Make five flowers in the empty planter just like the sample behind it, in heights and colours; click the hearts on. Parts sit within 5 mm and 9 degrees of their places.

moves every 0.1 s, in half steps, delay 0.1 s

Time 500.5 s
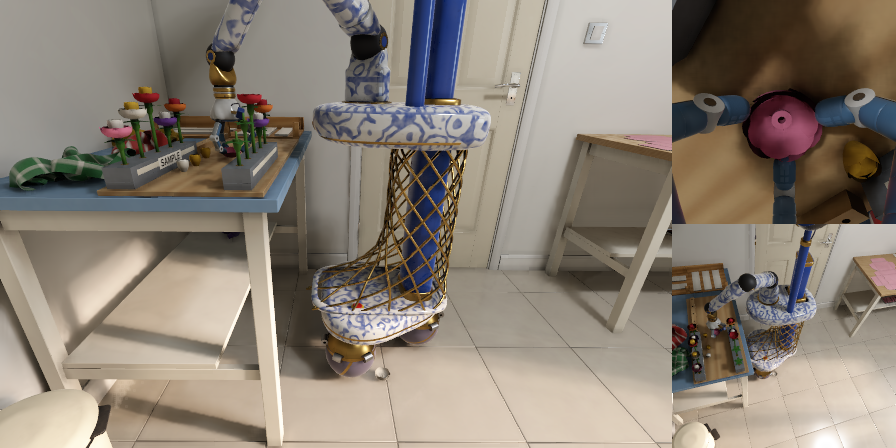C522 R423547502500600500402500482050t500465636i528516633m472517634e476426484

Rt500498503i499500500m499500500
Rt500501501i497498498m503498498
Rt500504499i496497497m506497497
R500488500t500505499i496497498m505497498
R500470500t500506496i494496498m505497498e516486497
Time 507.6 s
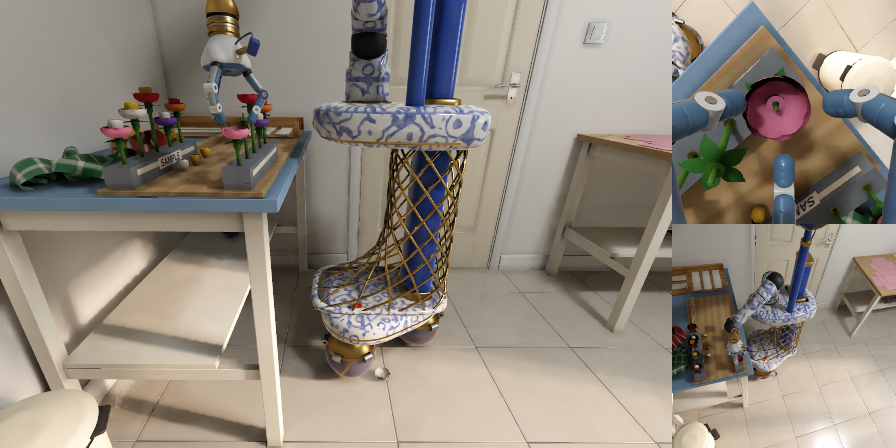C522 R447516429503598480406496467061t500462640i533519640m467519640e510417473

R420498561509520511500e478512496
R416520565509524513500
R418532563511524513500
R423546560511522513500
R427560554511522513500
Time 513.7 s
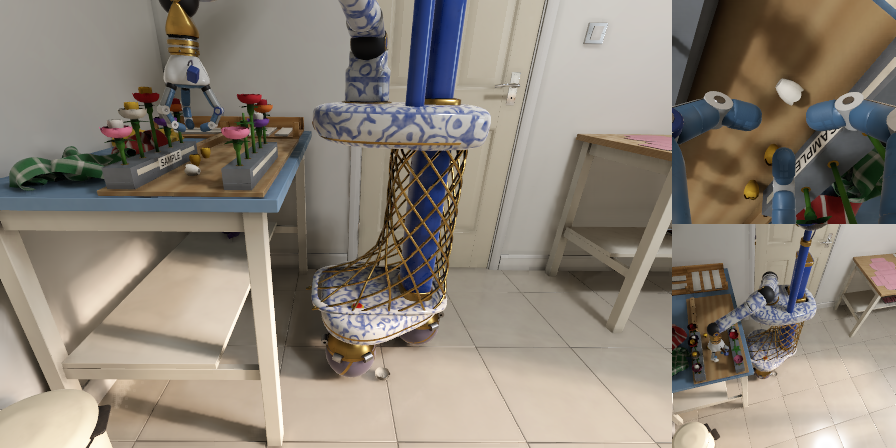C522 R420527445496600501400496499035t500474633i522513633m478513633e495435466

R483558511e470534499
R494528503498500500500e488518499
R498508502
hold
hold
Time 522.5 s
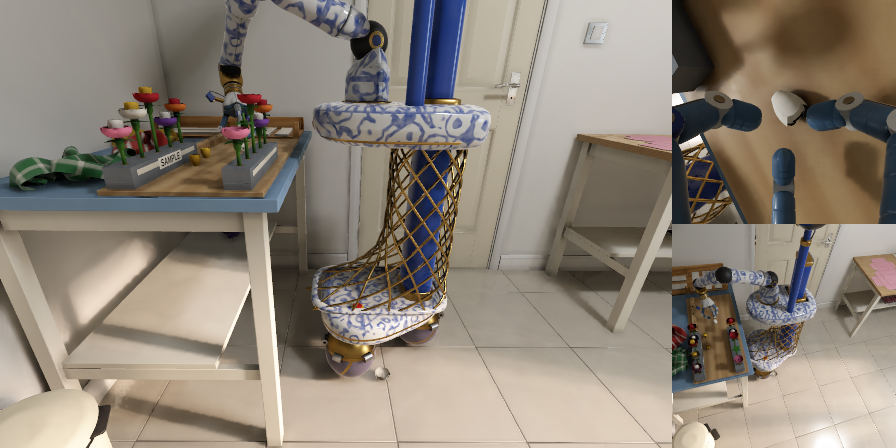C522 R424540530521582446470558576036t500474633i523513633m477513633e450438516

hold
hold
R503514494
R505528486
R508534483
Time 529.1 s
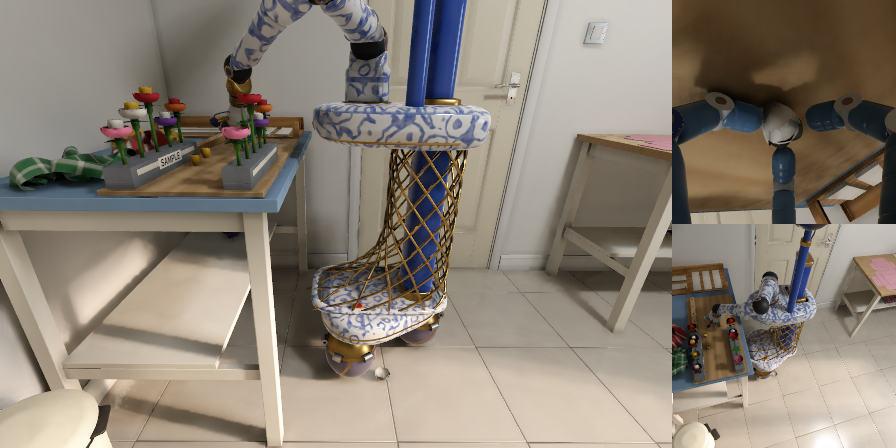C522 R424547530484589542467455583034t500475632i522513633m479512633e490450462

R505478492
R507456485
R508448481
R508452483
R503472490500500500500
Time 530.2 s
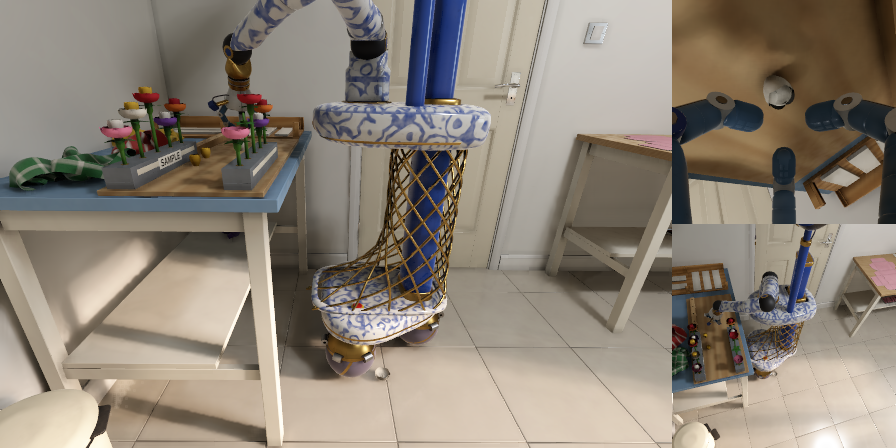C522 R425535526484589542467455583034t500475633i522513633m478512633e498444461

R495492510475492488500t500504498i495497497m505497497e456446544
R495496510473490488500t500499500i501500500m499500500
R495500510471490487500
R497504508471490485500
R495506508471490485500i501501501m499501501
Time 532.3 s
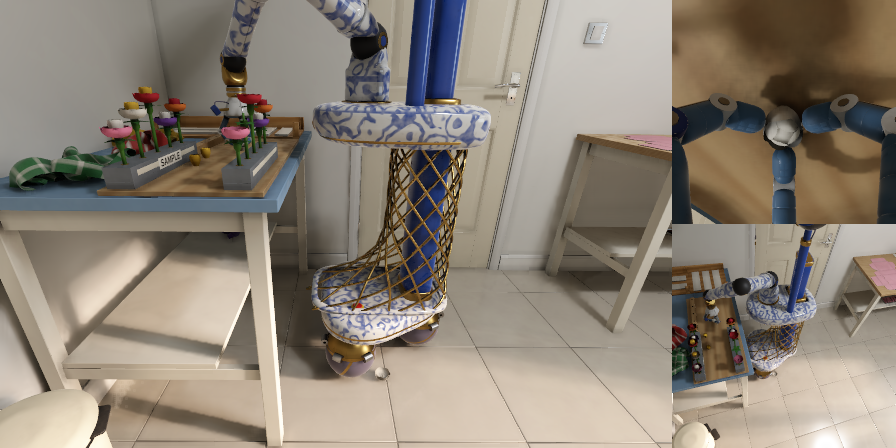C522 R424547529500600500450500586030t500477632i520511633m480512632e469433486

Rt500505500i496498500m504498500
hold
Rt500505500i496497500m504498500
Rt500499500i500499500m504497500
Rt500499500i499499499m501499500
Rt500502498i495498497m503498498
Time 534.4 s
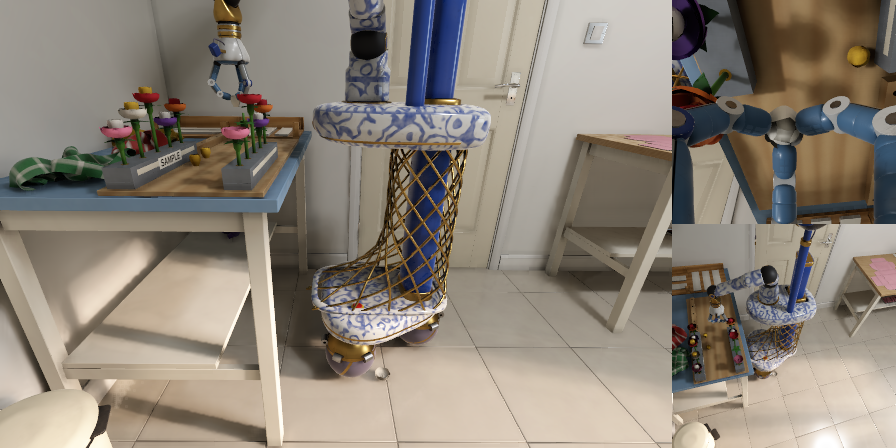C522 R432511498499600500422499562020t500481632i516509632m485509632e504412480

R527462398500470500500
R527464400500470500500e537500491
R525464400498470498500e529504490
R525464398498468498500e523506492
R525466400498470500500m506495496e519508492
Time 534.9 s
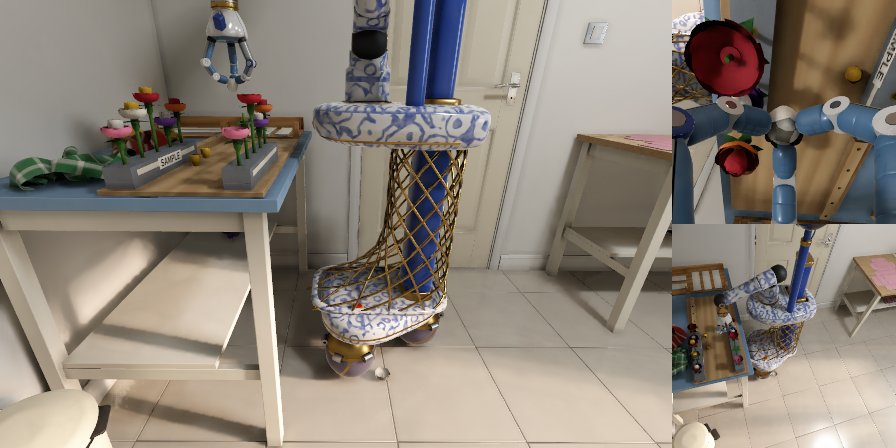C522 R439500468500600501406499535020t500481632i516509632m485509632e516411478

R527478400498470500500e511512485
R527500400498470500500e504522478
R522528406498472500500e498532472
R521558418498476500500e495542465
R515574437498484500500
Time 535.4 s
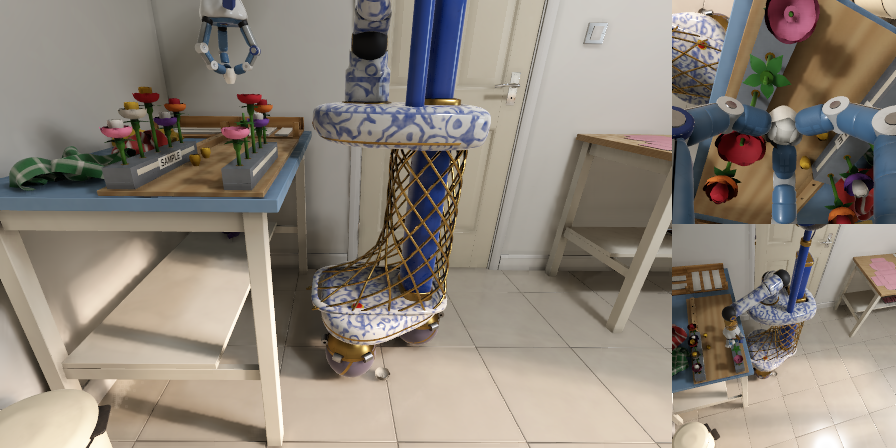C522 R446497441499600501400499507020t500481632i516508632m485509632e519416473

R510572459498492500500
R506556476
R503538492
R500520500
Rt500503498i495498497m503495497
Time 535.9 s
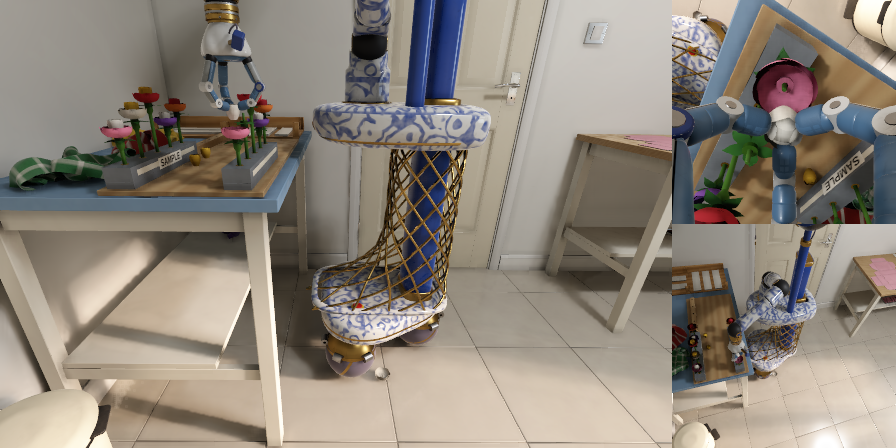C522 R449513430500600500400500499020t500481632i516508632m485509632e517425466

hold
hold
Rt500504498
R500500500
R503504494
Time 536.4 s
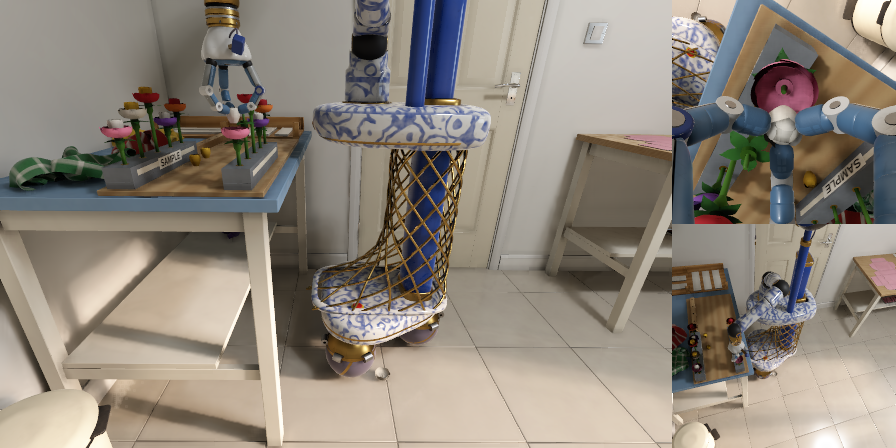C522 R449514430500600500400500500020t500481632i516508632m484507632e517425466

R505506490m504498498
R507508489
R507508491
R505514494
R500518498
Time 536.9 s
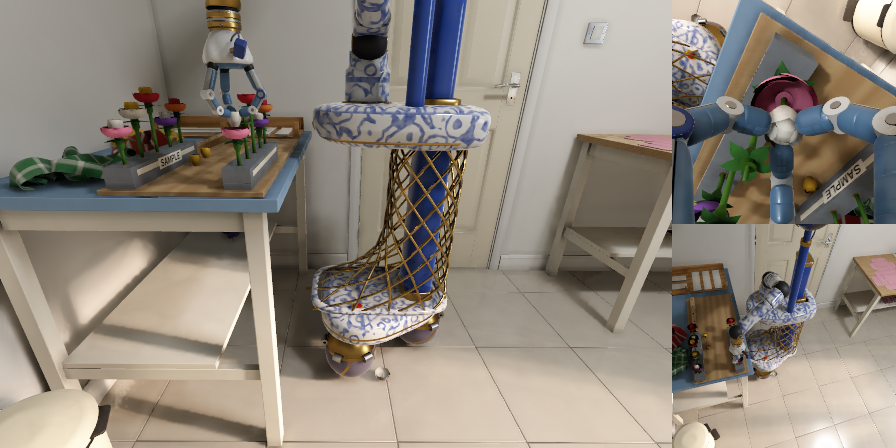C522 R450516428500600500400500500020t500481632i516509632m484507632e518427465

R500518500
R500516500
hold
R500502502i495497497m505498497
Rm506498497
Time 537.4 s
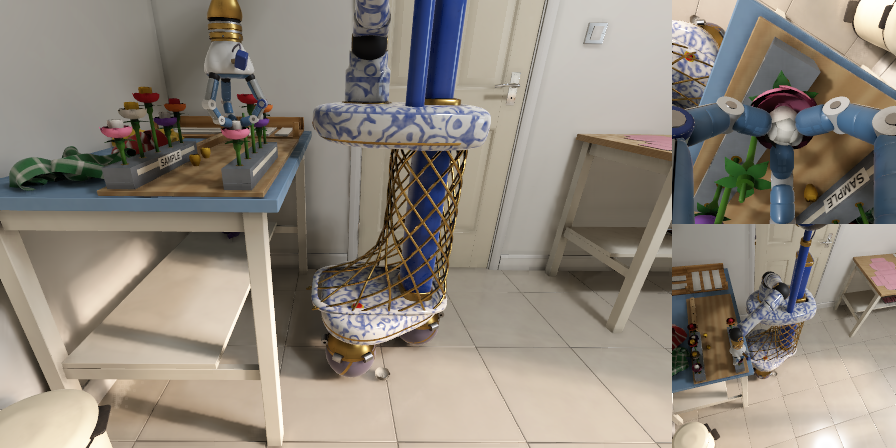C522 R450520427500600500400500500020t500481632i516509632m484508632e517428464

R500502500
Rt500506497i491495495m508496495
R500508500t500512492i483491487m516492488
R500514500t500519486i475486477m524487478
R500518500i474486476m524486478e501512492
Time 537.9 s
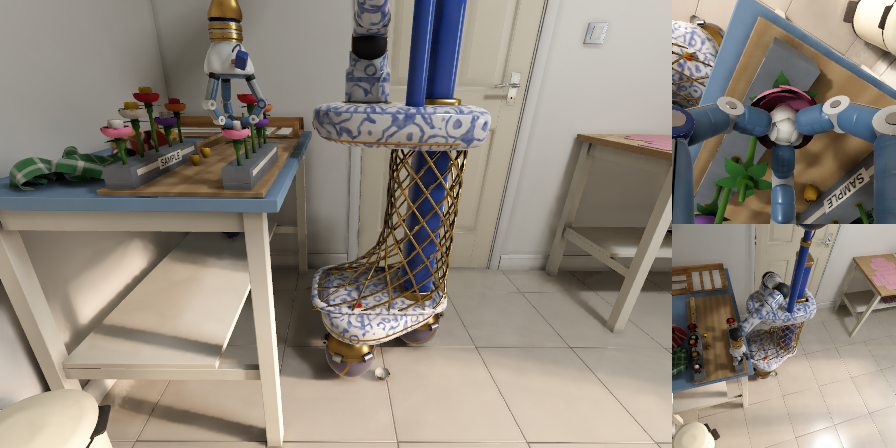C522 R450520427500600499400500500020t500482632i516508632m485508632e517428464

R500522500e501516490
Rm525486478
R500516502
R500504502
R500490500
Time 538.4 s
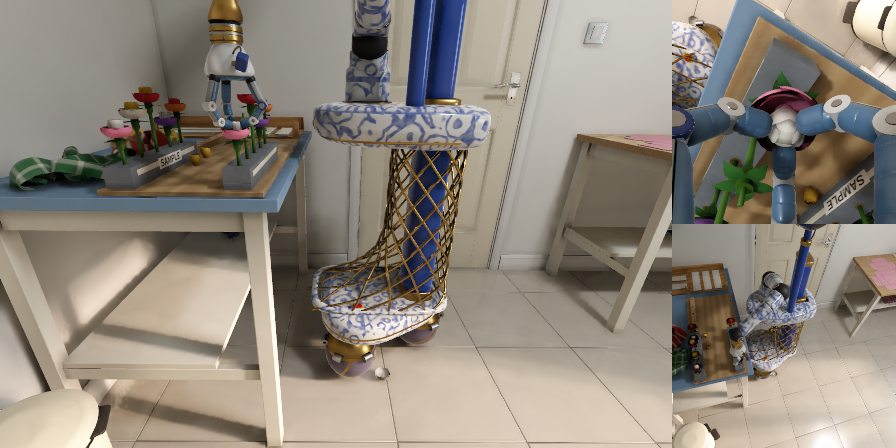C522 R450521427499600499400499500020t500482631i517509632m485509631e517429463

R500488500
Ri475487478m523487479
Rt500514490i479489483m519489484
Rt500513491i480489484m518489485
hold
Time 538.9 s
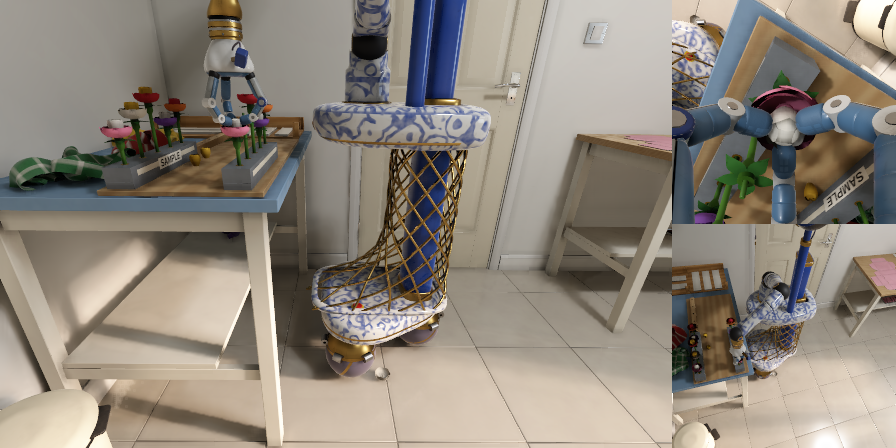C522 R450520427500600500400500500020t500482632i516508632m485509632e518428464

R500504500
R500508500
R500506500
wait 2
E502501
E513501
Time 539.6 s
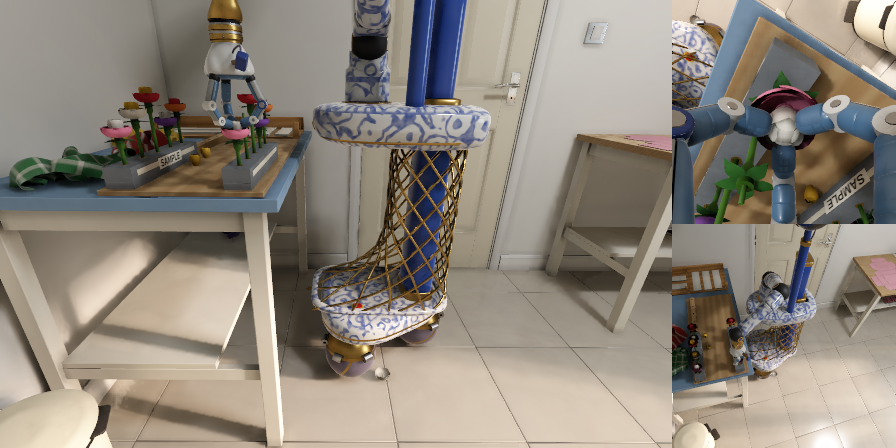C522 R450521427500600500400500500020t500482632i516508632m485508632e517429464

E534503
E562505
E591508
E618510
E639512
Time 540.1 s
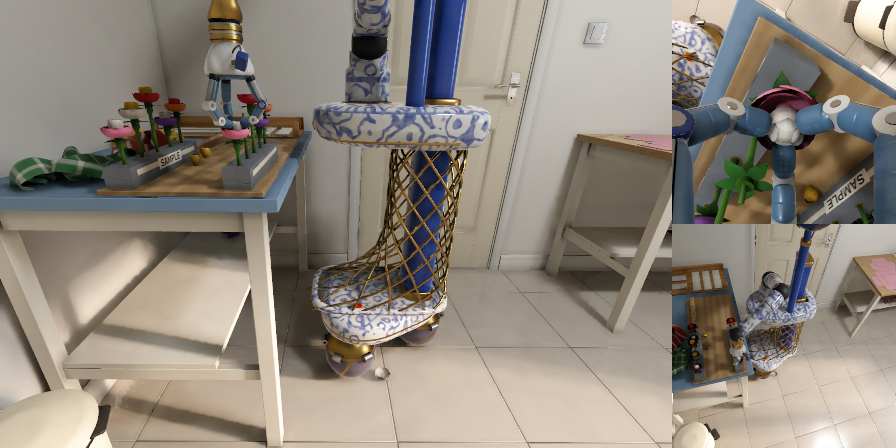C522 R450521427500600500400500500020t500482632i516508632m485508632e517429464

E654513
E664514
E666514
E662514
E650513
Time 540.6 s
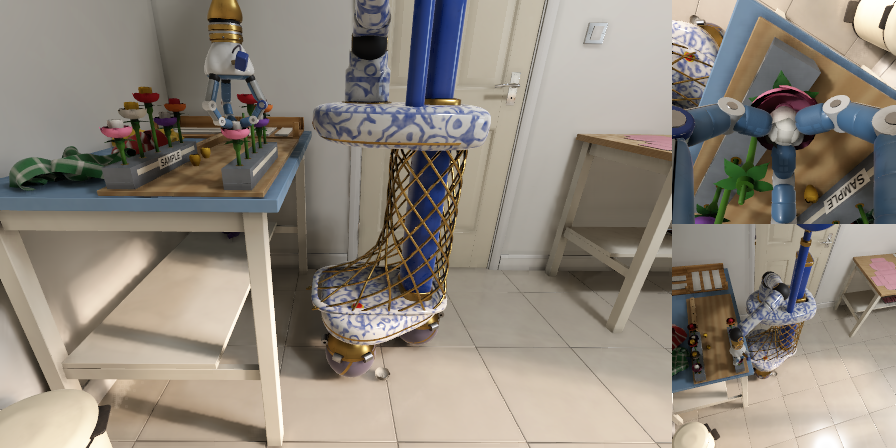C522 R450521427500600500400500500020t500482632i516508632m485508632e517429464

E632511
E608509
E580506
E549504
hold
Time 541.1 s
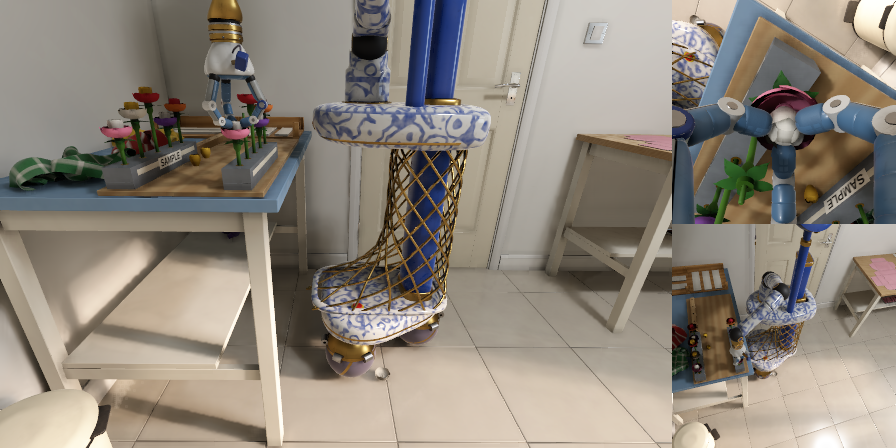C522 R450521427500600500400500500020t500482632i516508632m485508632e517429464

hold
hold
hold
hold
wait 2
R499500502e487488508
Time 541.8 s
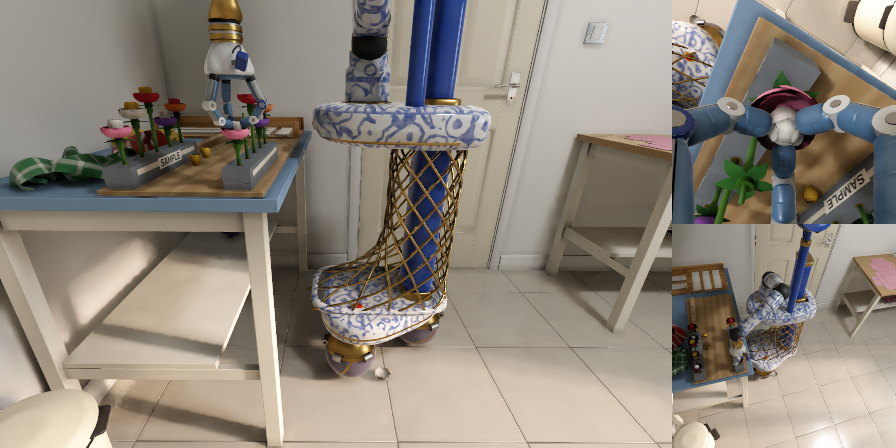C522 R450521427500600500400500500020t500482632i516508632m485508632e517429464

Re471470522
Re462464529
R500500500e460468530
Re460472530
Rt500511493i484491489m515491489e460476528
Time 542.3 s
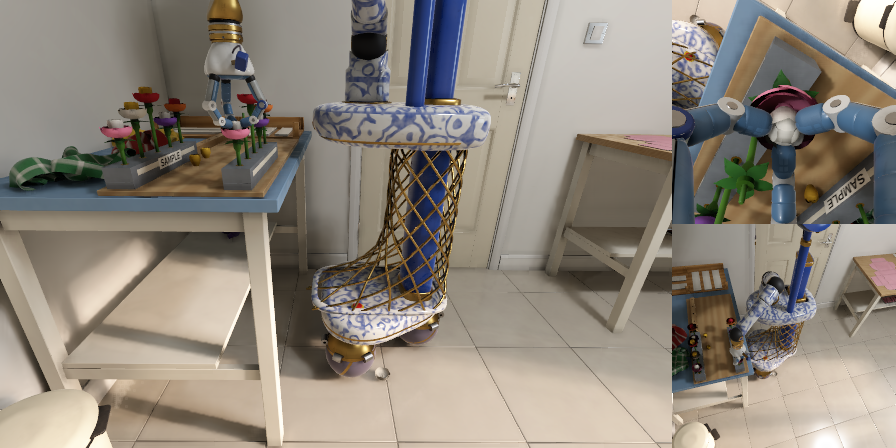C522 R450521428500600500400500499020t500482632i516508632m485508632e510422469

Rt500504497i493496496m506496496e472486520
Rt500499500i500500501m500500501
Ri501501500m499501500
Rt500498500i502501500m498501500
Rt500497500i503502500m497502500
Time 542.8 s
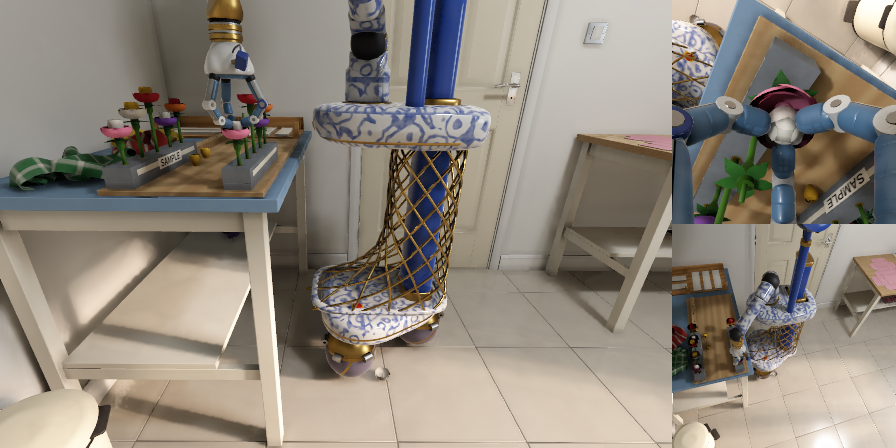C522 R450521427499600500400499499021t500481632i517508633m484509632e505418474

Rt500494500i505503500m495503500
Rt500492500i507505500m493505500
Rt500494501i505504500
Rm496503501
hold
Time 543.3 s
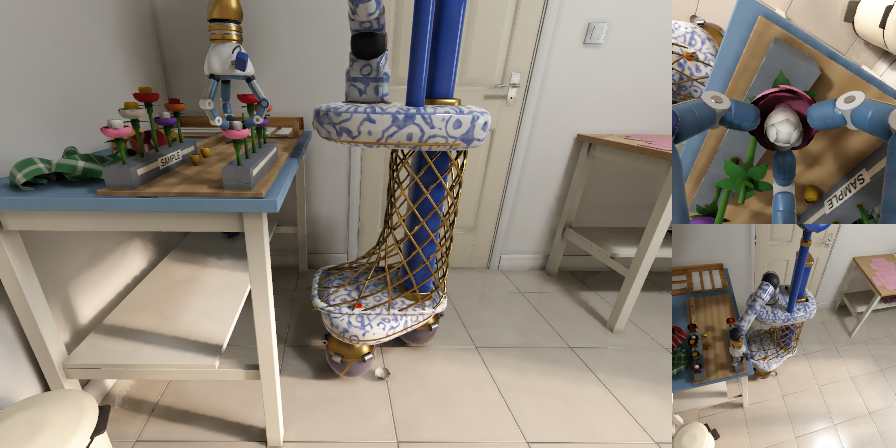C522 R450521427500600500400500499038t500473632i524513633m477513632e505419473

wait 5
R500496500
R500482500
R504464499
R536458500
R572460500
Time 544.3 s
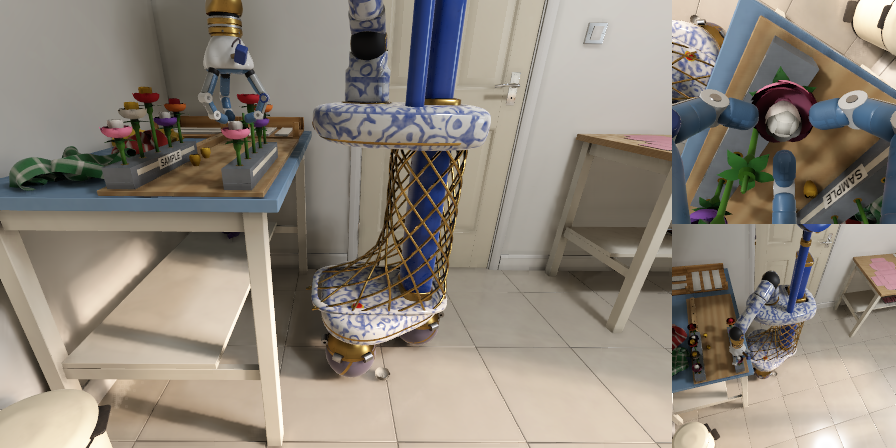C522 R450518427499600500400499499040t500472633i524514633m476514633e506417475

R596468500502498501500
R603478503506498500500
R606492506508498501500
R607502509508496503500
R606514512507496505500
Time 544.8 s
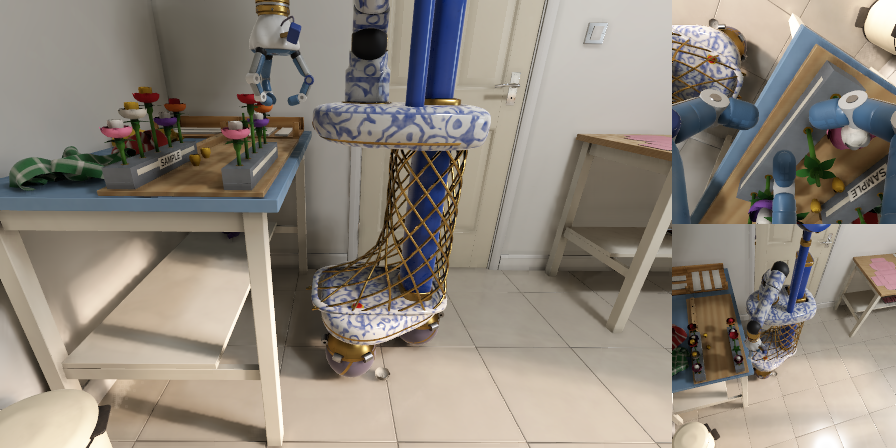C522 R472510428499600501400499498040t500472633i524514633m476514633e520407482

R605524514509496503500
R599536514509498503500
R591552513509498503500
R570572512508496503500
R550588509507496505500
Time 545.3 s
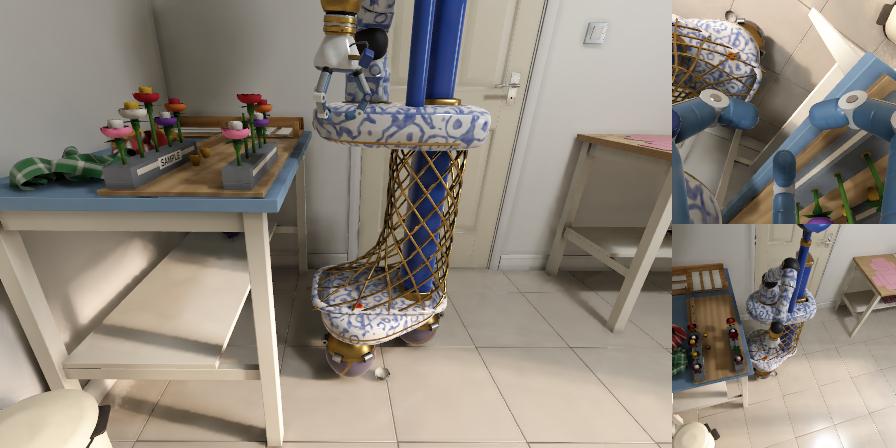C522 R502518432494599509400494495040t500472633i524514633m476514633e535406483

R525598507507496505500e527554448
R511604504507496505500
R501606503505498504500
R499602504503498503500
R499584504502498501500
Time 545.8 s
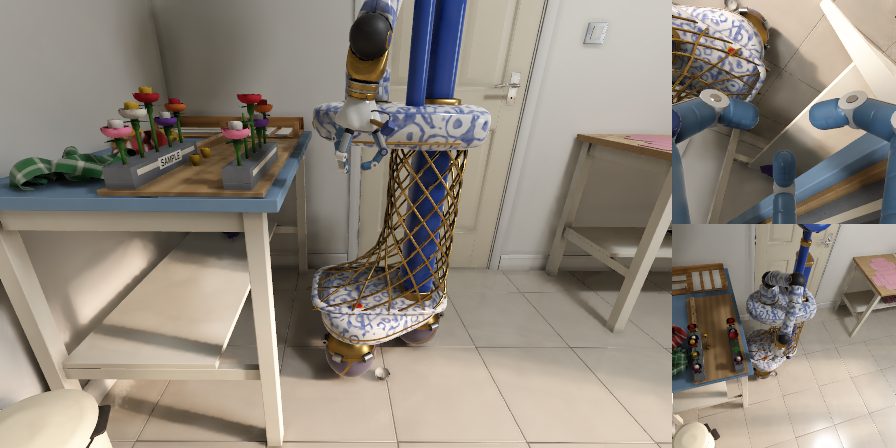C522 R509542433489598516401491491040t500472633i524514633m476514633e541422469

R499560502
R499530502
R500510500
R500500500
hold
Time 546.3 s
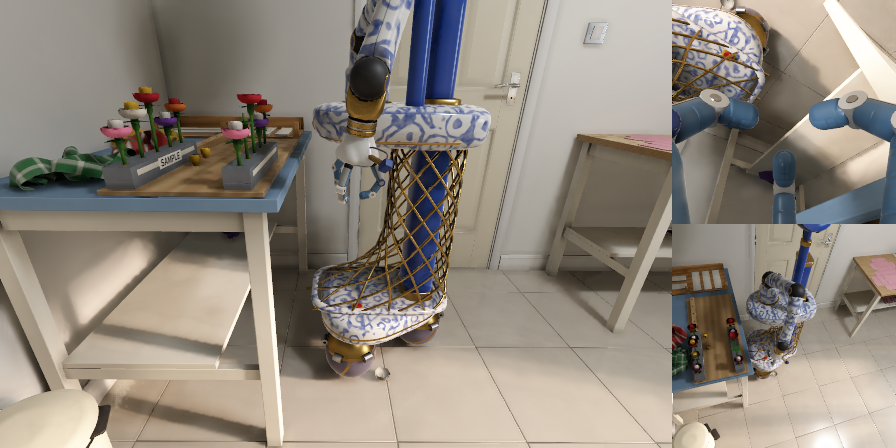C522 R509559434489598517401490490040t500472633i524514633m476514633e540431463

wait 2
E506499
E528496
E561492
E594488
E617486
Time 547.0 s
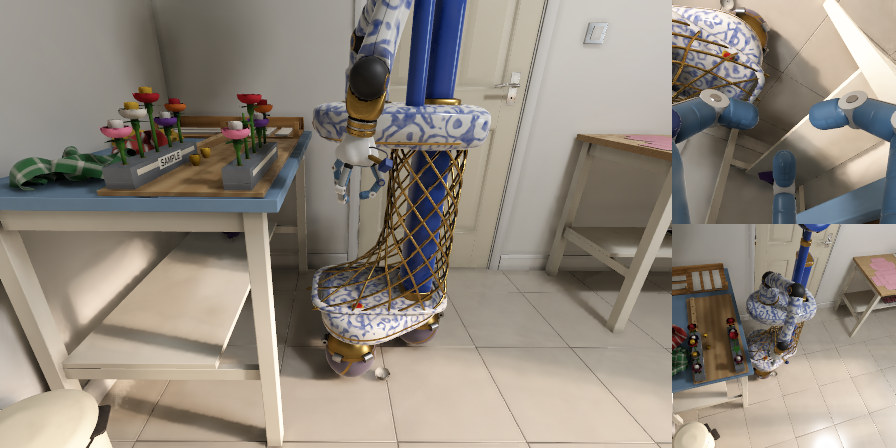C522 R509559434489598517401490490040t500472633i524514633m476514633e540431463

E625485
E615486
E589489
E554493
hold
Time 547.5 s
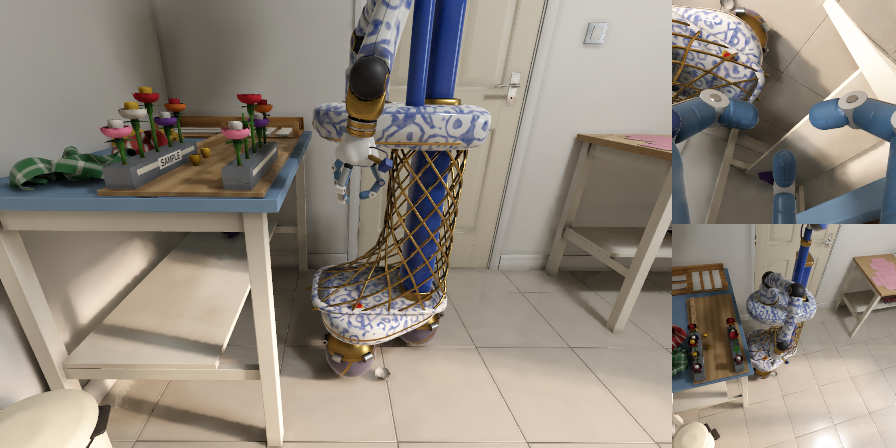C522 R509559434489598517401490490040t500472633i524514633m476514633e540431463

hold
hold
hold
hold
hold
R502500499498514501500
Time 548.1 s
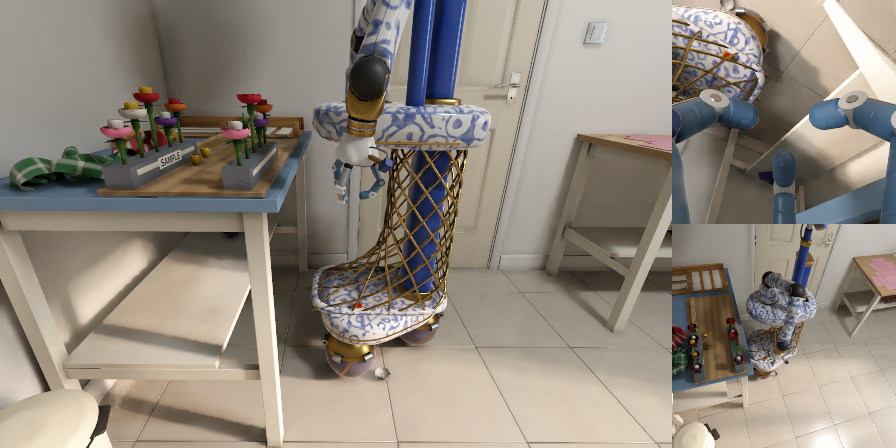C522 R509559434489598517401490490040t500472633i524514633m476514633e540431463

R505500497497528499500
R505500497497536497500
R504498498494536496500
R502498499495534498500
R504500498495534498500
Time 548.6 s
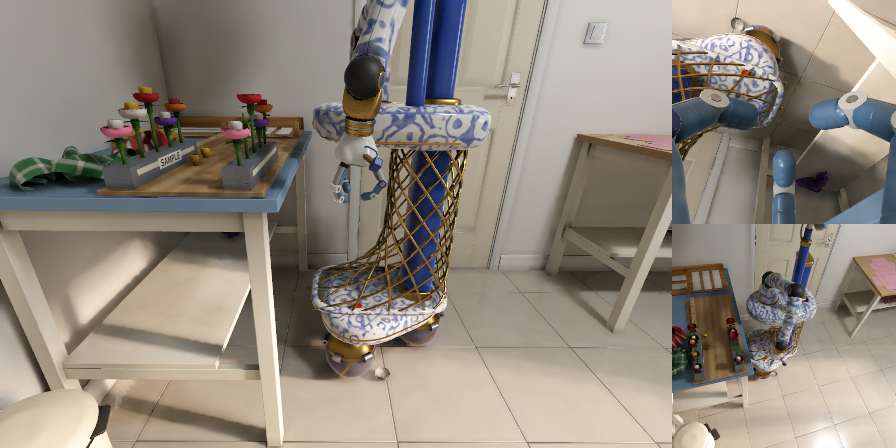C522 R510559433495599516402492518040t500472633i524514633m476514633e539431463

R504500498495536498500
R504498498495536498500
R504498498494534501500
R504500500494534501500
R504500500496534500500
